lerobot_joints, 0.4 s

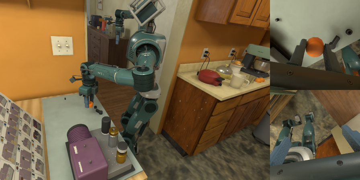R joints 0 123 35 136 -44 86 -125, 252 -244 346, 0 0 -100, 0 -100 0, 110. L joints 74 87 -84 123 84 -82 18, 337 376 117, 0 -1 -100, -31 -95 1, 37. Torso joints 463. Base. Camera 157 1067 604, -8 -88 -47, -99 1 13
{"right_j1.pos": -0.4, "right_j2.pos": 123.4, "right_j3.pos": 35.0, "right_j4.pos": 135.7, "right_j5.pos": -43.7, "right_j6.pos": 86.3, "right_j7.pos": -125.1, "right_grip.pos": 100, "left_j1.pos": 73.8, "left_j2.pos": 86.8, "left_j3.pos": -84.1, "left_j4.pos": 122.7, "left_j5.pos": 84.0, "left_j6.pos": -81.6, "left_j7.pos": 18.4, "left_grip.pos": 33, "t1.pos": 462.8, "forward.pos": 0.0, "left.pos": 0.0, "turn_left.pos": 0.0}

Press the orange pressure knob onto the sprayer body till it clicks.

{"right_j1.pos": -0.4, "right_j2.pos": 123.5, "right_j3.pos": 35.0, "right_j4.pos": 135.6, "right_j5.pos": -43.7, "right_j6.pos": 86.3, "right_j7.pos": -125.1, "right_grip.pos": 100, "left_j1.pos": 78.3, "left_j2.pos": 99.4, "left_j3.pos": -85.2, "left_j4.pos": 115.4, "left_j5.pos": 88.9, "left_j6.pos": -82.8, "left_j7.pos": 11.2, "left_grip.pos": 25, "t1.pos": 462.5, "forward.pos": 0.0, "left.pos": 0.0, "turn_left.pos": 0.0}
